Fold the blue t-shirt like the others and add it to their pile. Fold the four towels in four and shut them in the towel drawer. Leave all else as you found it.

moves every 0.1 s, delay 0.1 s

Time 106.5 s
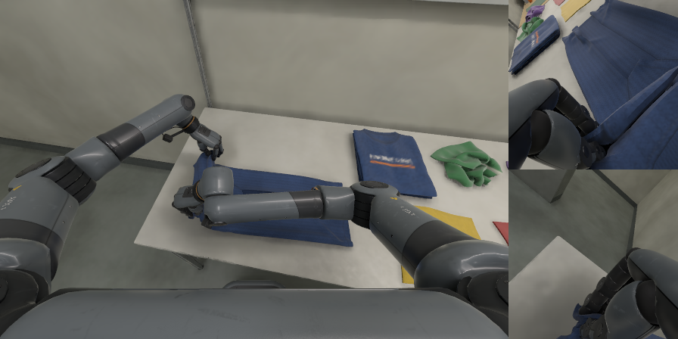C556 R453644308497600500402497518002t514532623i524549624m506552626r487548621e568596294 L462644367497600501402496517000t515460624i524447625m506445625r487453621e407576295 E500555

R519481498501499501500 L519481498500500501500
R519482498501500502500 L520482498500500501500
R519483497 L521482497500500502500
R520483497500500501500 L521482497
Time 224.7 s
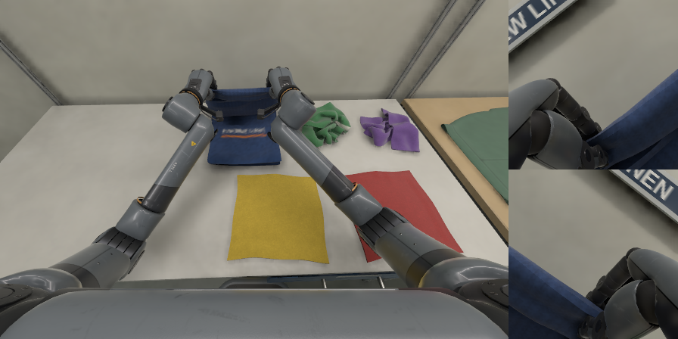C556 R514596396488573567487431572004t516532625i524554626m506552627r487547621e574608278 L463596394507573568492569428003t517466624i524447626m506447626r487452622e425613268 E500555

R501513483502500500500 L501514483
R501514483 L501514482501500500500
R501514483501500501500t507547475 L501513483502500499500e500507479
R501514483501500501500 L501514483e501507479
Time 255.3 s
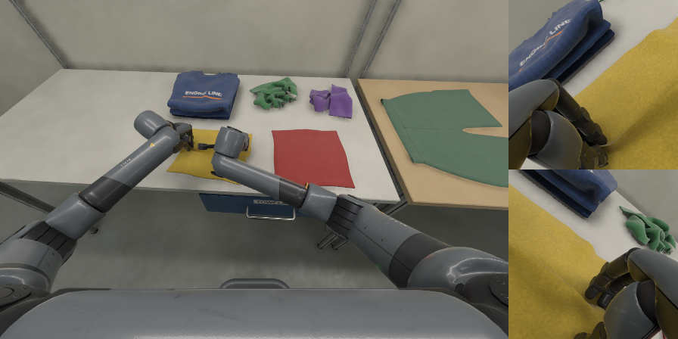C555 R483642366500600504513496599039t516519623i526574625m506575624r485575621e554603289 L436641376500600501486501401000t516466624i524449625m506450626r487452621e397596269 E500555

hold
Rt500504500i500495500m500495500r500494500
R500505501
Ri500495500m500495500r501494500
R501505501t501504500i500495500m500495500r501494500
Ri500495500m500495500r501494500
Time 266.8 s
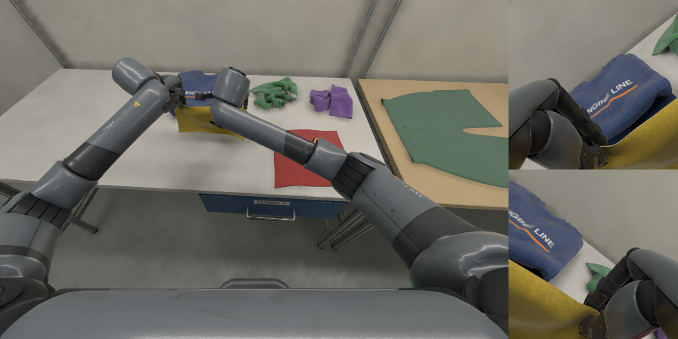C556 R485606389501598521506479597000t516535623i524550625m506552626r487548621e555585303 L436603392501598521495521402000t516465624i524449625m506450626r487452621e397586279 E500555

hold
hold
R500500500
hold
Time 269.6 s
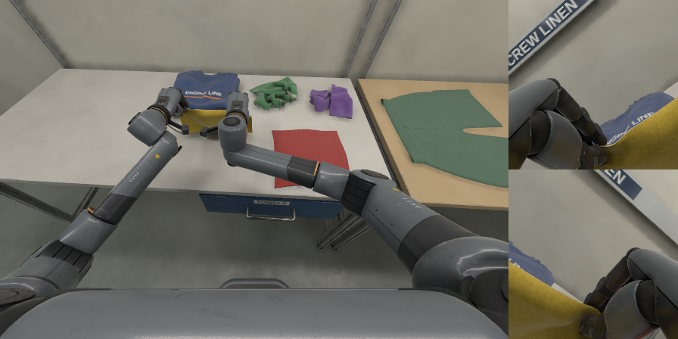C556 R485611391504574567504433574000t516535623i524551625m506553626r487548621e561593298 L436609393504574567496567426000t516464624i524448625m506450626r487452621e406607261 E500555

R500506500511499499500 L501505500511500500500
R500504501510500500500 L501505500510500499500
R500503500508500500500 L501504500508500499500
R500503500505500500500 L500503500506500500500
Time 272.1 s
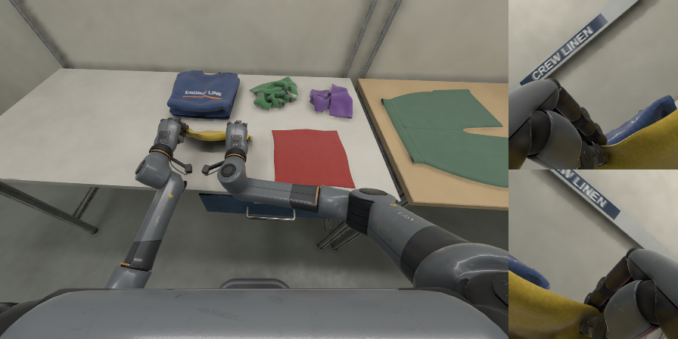C556 R484623373504562578503421562000t516535623i524551625m506553626r487548621e565601290 L435621374504562579497579438000t516464624i524448625m506450626r487452621e427621235 E500555

R499508482499500500500 L499509481
R498508481 L499510481499500500500
R499508481499500500500e502504495 L499509481
R499507482499501500500 L499509481499500500500
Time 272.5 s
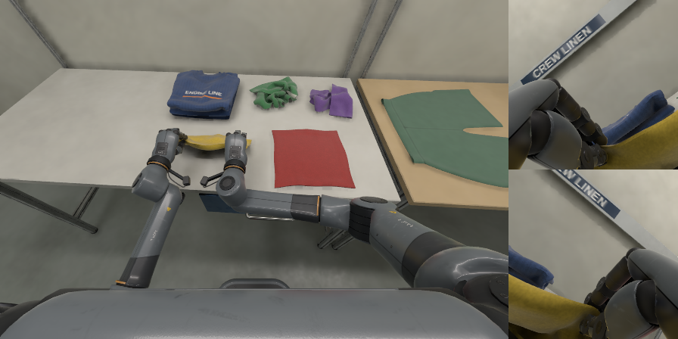C556 R483627365504563578503422563000t516535623i524551625m506553626r487548621e566603287 L435625366504563578496578437000t516464624i524448625m506450626r487452621e429621227 E500555

R499508483 L499509481
R498508481498500500500 L499510481499500500500
R499507481 L499509481498500500500
R500507482498500500500 L499509481497500500500
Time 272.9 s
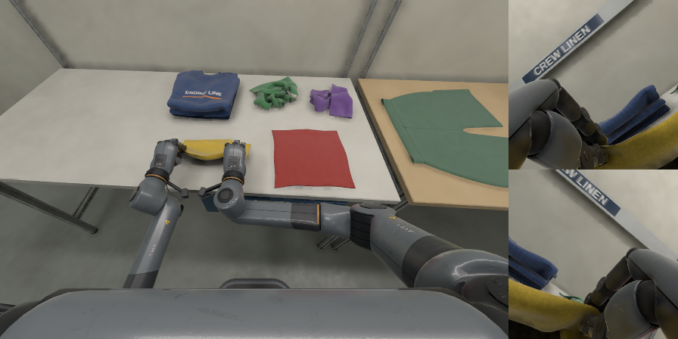C556 R483630356504565576504424565000t516535623i524551625m506553626r487548621e567606284 L434629357504565576496576436000t516464624i524448625m506450626r487452621e431620218 E500555

R499506482497500500500 L499508481497500500500
R499507482496500500500 L499509481497500500500
R498506482497500500500e501503495 L499508481497501500500
R499506483497500500500 L499507482497501500500
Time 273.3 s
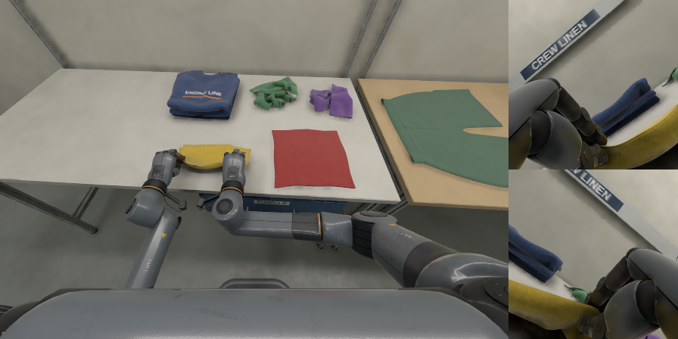C556 R482633348504568573504427568000t516535623i524551625m506553626r487548621e567608280 L434633349504568573496573432000t516464624i524448625m506450626r487452621e430617210 E500555

R499505485 L499507485497500500500
R499504488498500500500 L499506488
R500502492498500500500 L500503491498500500500
R500501496 L500501496
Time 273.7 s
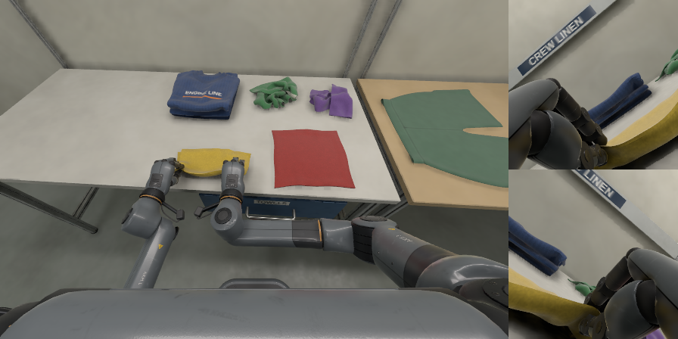C556 R482635343504571571504429571000t516535623i524551625m506553626r487548621e567610278 L433635343504571571496571430000t516464624i524448625m506450626r487452621e429615205 E500555

R500501499
hold
L500500500
Rt506539480i498474486 Lt507459478m500515491
Rt504527488i499485493m500494495r499507501 Lt504472488i499515493m500505495r499492501
Rt501501499i501508500m500513500r498518501 L500500499t501499498i501491500m500486499r498482501
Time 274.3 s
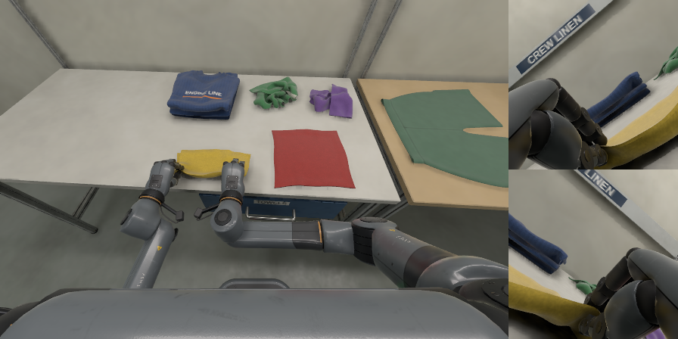C556 R482636343504571570504429571000t516535623i524551625m506553626r487548621e567610278 L433635343504571570496571429000t516464624i524448625m506450626r487452621e429615205 E500555

R500499499t500481501i502525500m500521500r498527500 Lt501520500i502478500m500476499r498473501
Rt501477501i503527499m500524499r498521500 Lt501524500i502475499r498480500
Rt500479500i502522498m500516498r499510499 Lt501522500i502479498m500483499r499490499
Rt500492499i501508499m500507498r499506499 Lt500508500i501491499m500492499r499494499
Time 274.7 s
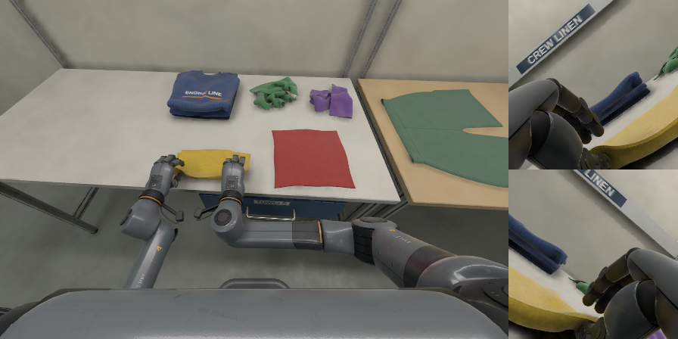C556 R482635342504571571504429571040t517519624i526575625m506575626r485574622e568610278 L433635343504571570496571429038t517481623i526426625m506427625r485426622e429615205 E500555

Rt500499500 L500500499500500501500i500498500
Ri500499501 Lm500499500
R500500499
L500499499t500499500
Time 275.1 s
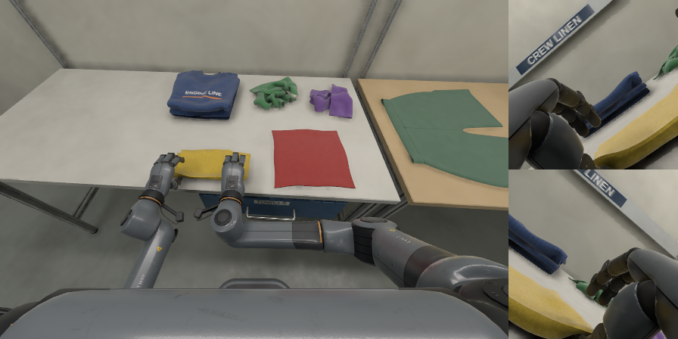C556 R482635342504571571504429571048t517515624i526579625m506579624r485578621e568610278 L433635342504571570496571429048t517486623i526421625m506421624r485422621e429615205 E500555

R499499496 L500499497
R499499493 L499500495
R499499490 L499499492
R499499487 L499499489
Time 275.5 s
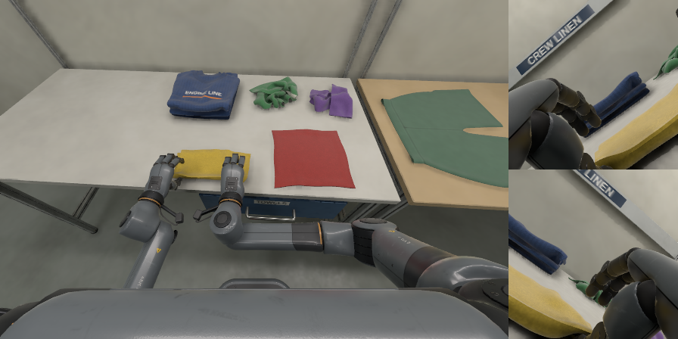C556 R482635340504571571504429571047t517515624i526579625m506579624r485579621e568611277 L433635341504571570495570429047t517485623i526421625m506421624r485422621e429614202 E500555

R499499485 L500499488
R500499484e501502497 L500498487
R500498484e501501498 L500498487
R500497485499500500500 L500497487499500500500
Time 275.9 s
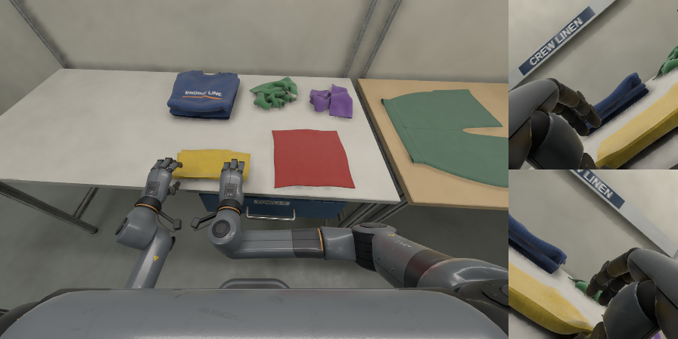C556 R482634334504571571504429571047t517515624i526579625m506579624r485579621e568612275 L433634335503571570495571429047t517485623i526421625m506421624r485422621e431611197 E500555

R501494485498500500500 L500494486498500500500
R503491484497500500500 L500492486497500500500
R504490487497500500500 L501490488497500500500
R505489491497500500500 L503488492497500500500
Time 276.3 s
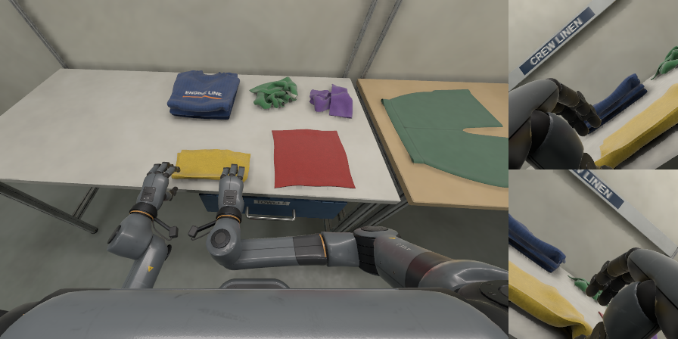C556 R482632327504573568504432573047t517515624i526579625m506579624r485579621e570613273 L433632329503573568495568427047t517485623i526421625m506421624r485422621e427607192 E500555

R507488496496500500500 L504488496496500500500
R507487499496500501500 L504488499496500500500e471491503
R508487501496500501500 L505487501495500500500e468490507
R509487502495500500500 L507487501495500501500e471491510
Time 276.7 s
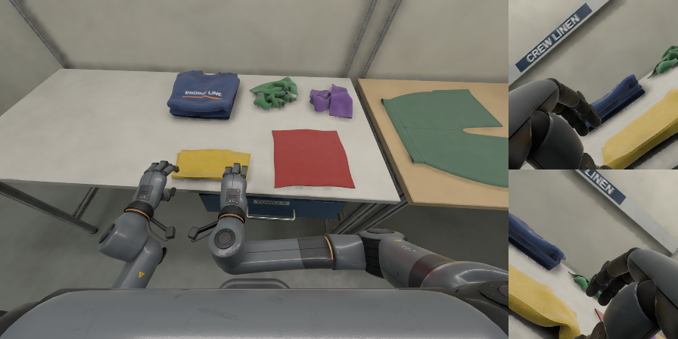C556 R485626325503577564504436577047t517515624i526579625m506579624r485579621e572612272 L434626328503577564496564423047t517485623i526421625m506421624r485422621e416603193 E500555

R509486502495501500500 L508487501495500501500e475492510
R508487502496501500500 L507487502496500500500e478494511
R507490502497500500500 L506489502497500500500
R505492502 L504493502
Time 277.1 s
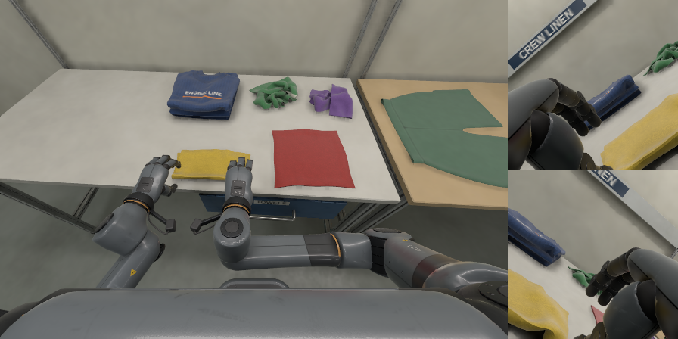C556 R489621326503581558505442581047t517515624i526579625m506579624r485579621e575611273 L438621328503581559495559419047t517485623i526421625m506421624r485422621e407600197 E500555

R502496501499500500500 L502496501499500501500
hold
R500499500
hold
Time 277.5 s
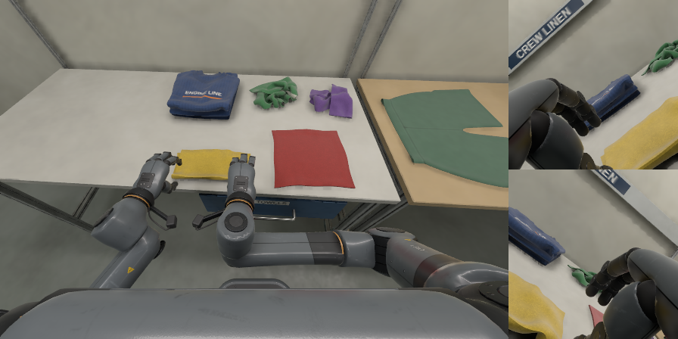C556 R490619326503582557504443582047t517515624i526579625m506579624r485579621e575611273 L439619329502582557495557418047t517485623i526421625m506421624r485422621e405600198 E500555

R501500501t500498500i500502500m500502501r500503500 L501500500t500503500i500498500m500498500r500497500
R507499503499500500500e507496502 L507499503499500500500
R514498505498500500500t500498500m500502500e514494501 L514497505498500500500
R523497508497499500500e522493498 L521496508496500500500
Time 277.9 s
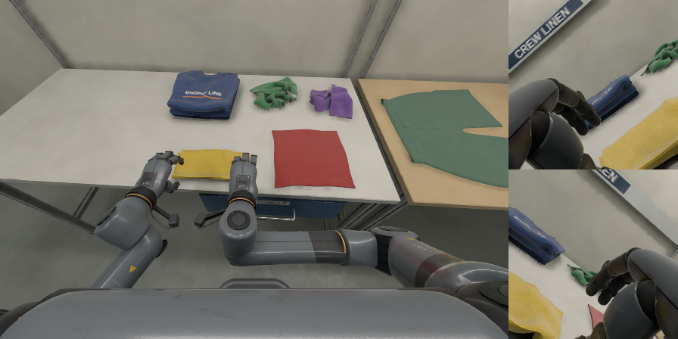C556 R493619327503583556504444583050t517513624i527580625m506581625r484581621e578610273 L442619330503583556495556418051t517487623i527420625m506419624r484419621e405601201 E500555

R530496510495499500500e529491495 L528496511495499500500
R535495513494499501500e533487493 L534495513494499500500
R537496514494499501500e535483492 L537495514493499500500
R538497515494499500500 L538497515493499501500
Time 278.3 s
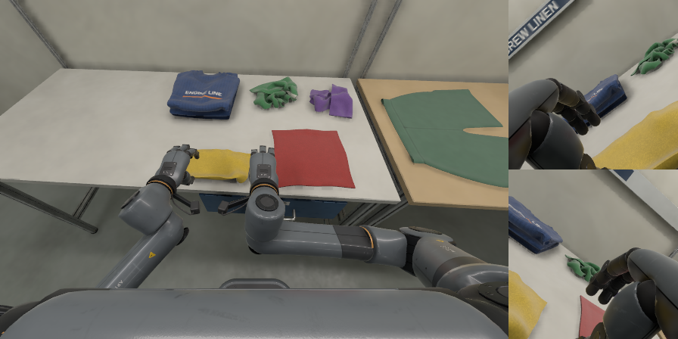C556 R507617332501587549503451587051t517513624i527581625m506581624r484581621e592604270 L456617335502587549497549413052t517488623i527419625m506419624r484419621e406609218 E500555

R538498516494499500500 L537498516493499501500
R538498516494499500500 L537498516493499500500
R537498516494499500500e530476490 L537498516494499500500
R537499516494500500500e527474491 L537498516494500500500
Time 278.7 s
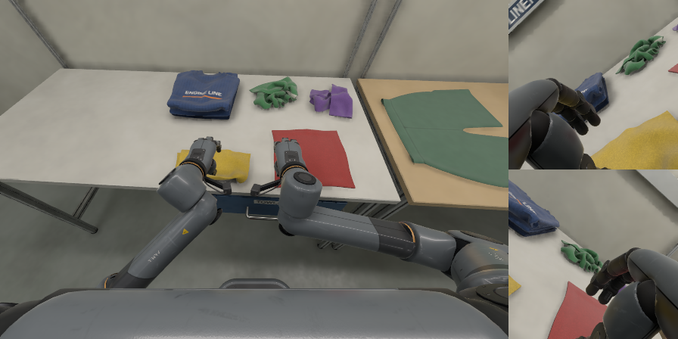C556 R523617339501592540502460592051t517513624i527581625m506581624r484581621e607595265 L472617342501592540498540408052t517488623i527419625m506419624r484419621e417618238 E500555

R537500517493500500500e524474490 L537500517493500500500
R537502519493500500500e522474490 L537501518493500500500
R537503520494500500500e519475491 L537502518494500500500
R537505520494500500500e517476492 L537504519494500500500
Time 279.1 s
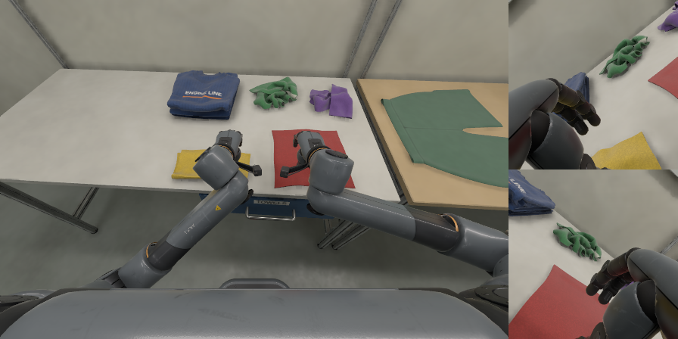C556 R540618347500595530502470595051t517513624i527581625m506581624r484581621e616584261 L489618349501595530498530405052t517488623i527419625m506419624r484419621e430619255 E500555

R537506520494500500500e514477494 L537506519494500500500e523492538
R536507521494500500500 L536507519494499500500e513485542
R535509521494500500500 L534509520494499500500e510480543
R533510520494500500500 L532510519494500500500e510479539
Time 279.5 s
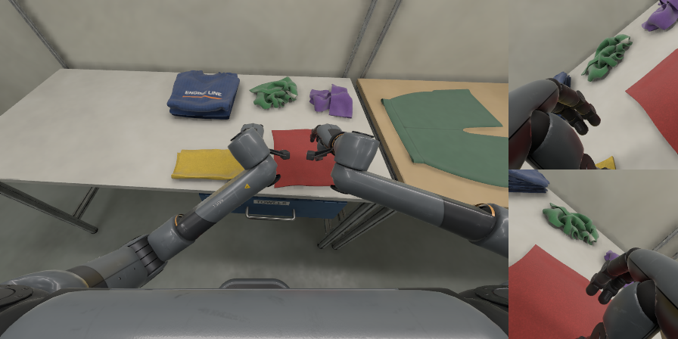C556 R555621356500598521502479598051t517513624i527581625m506581624r484581621e621574259 L505621357501598520499520402052t517488623i527419625m506419624r484419621e438614272 E500555

R533511519493500500500 L532511518494500500500e512477537
R530513518494500500500 L532513517493500500500e513476534
R528515517494500500500 L530515516493500500500e514476531
R524518515495500500500 L526518514494500499500e512477526
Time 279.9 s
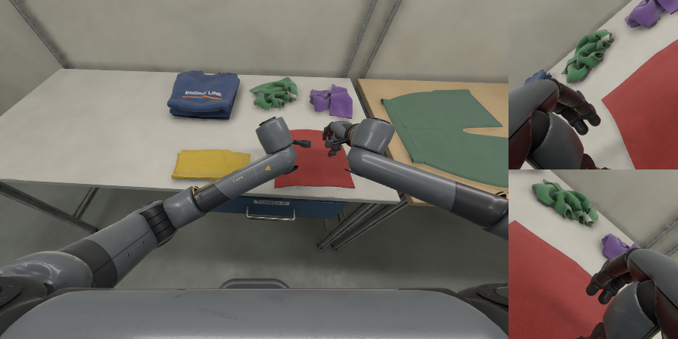C556 R569627363500599510502490599051t517513624i527581625m506581624r484581621e622570261 L519627365500600510498510400052t517488623i527419625m506419624r484419621e444603288 E500555

R520520513496500500500 L521520512495500499500e513483517
R514518509496500500500 L516517508496500499500e515491508
R510513506 L512513505497500499500e513496503
R505507503499500500500 L506507502
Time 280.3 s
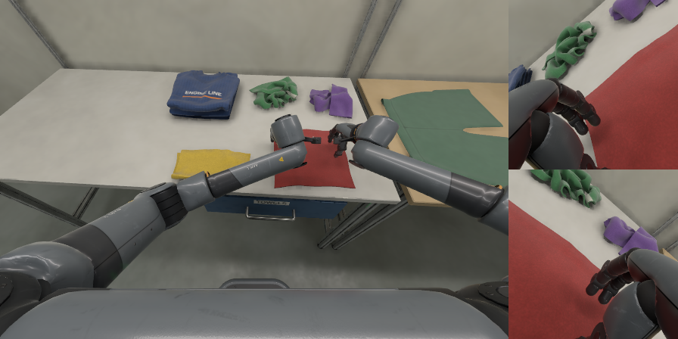C556 R576635368500600505502495600051t517513624i527581625m506581624r484581621e621571263 L527635368500600503498503400052t517488623i527419625m506419624r484419621e450598293 E500555

hold
hold
L500500500
hold
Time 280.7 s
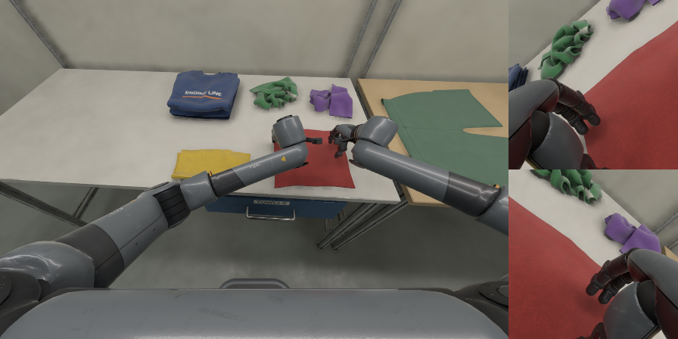C556 R576635368500600505502495600051t517513624i527581625m506581624r484581621e621572264 L528635368501600503498503400052t517488623i527419625m506419624r484419621e451598293 E500555

hold
R501501499 L500501500
R501502499 L501502500
R501504499 L502503500
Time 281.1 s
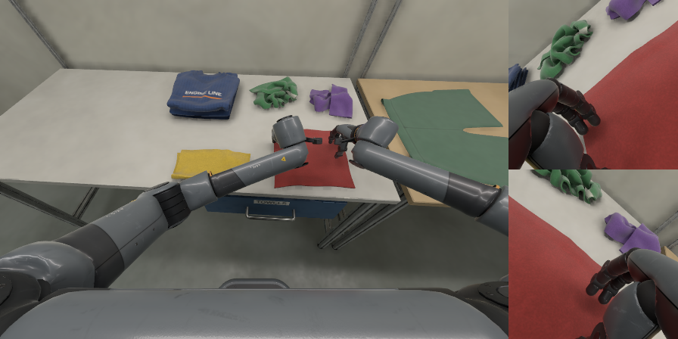C556 R577636368500600505502495600051t517513624i527581625m506581624r484581621e621572264 L528636368501600503498503400052t517488623i527419625m506419624r484419621e451598293 E500555

R502506498 L502504500
R503507498499500499500 L502506500
R504506498 L503507499499500500500
R503505499 L503506499
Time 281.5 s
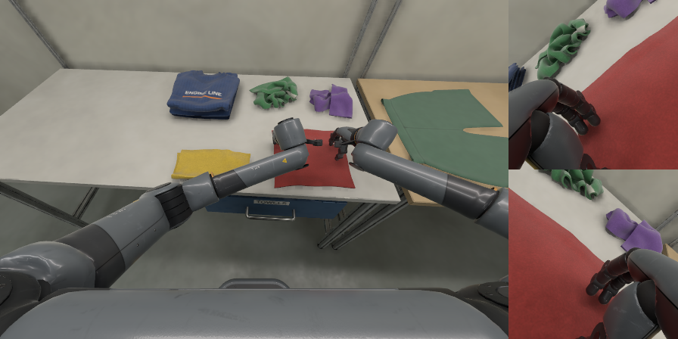C556 R578638367501600504501496600051t517513624i527581625m506581624r484581621e620572263 L529638368501600502498502400052t517488623i527419625m506419624r484419621e452598292 E500555

R502505498 L503505500
R501504499 L502504500
R501503499 L501502500500500501500
hold
